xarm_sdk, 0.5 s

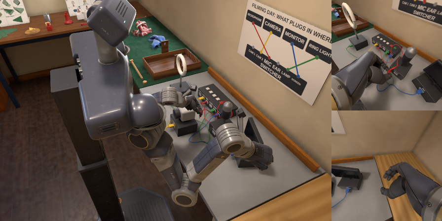R 443 -330 318, 24 35 -90, 82 -57 0, 29, tips 15 25 124, 23 69 126, 6 69 125, -10 40 66, -21 39 60. L 432 55 215, 52 -39 -76, -49 -87 11, 0, tips 16 -37 124, 16 -58 126, 6 -45 63, -11 -43 56, -22 -42 51. Base. Camera -36 -707 1011, 26 70 -67, 93 -36 -1
right.set_servo_cartesian([442.6, -330.1, 317.6, -179.8, -25.4, 55.1])
right.set_gripper_position(258)
right.move_thumb(14.7, 24.6, 124.2)
right.move_index(23.3, 68.5, 125.6)
right.move_middle(6.0, 68.8, 125.3)
right.move_ring(-10.0, 40.5, 66.3)
right.move_little(-21.0, 39.1, 59.9)
left.set_servo_cartesian([432.2, 54.6, 215.2, 172.1, -39.6, -24.2])
left.set_gripper_position(0)
left.move_thumb(15.7, -37.0, 124.4)
left.move_index(15.8, -57.8, 125.8)
left.move_middle(6.2, -45.3, 62.5)
left.move_ring(-10.5, -43.2, 55.7)
left.move_little(-21.9, -41.7, 50.9)
base.move(0.0, 0.0, 0.0)

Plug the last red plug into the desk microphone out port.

right.set_servo_cartesian([442.7, -330.1, 317.6, -179.8, -25.3, 55.1])
right.move_thumb(14.7, 24.7, 123.9)
right.move_little(-20.6, 39.1, 60.1)
left.set_servo_cartesian([381.8, 7.4, 173.0, 169.1, -43.0, -29.1])
left.move_thumb(17.2, -54.3, 118.2)
left.move_index(19.0, -39.5, 118.7)
left.move_middle(6.1, -45.2, 62.4)
left.move_ring(-10.8, -43.5, 55.5)
left.move_little(-21.5, -41.7, 50.8)
base.move(0.0, -0.1, 0.0)
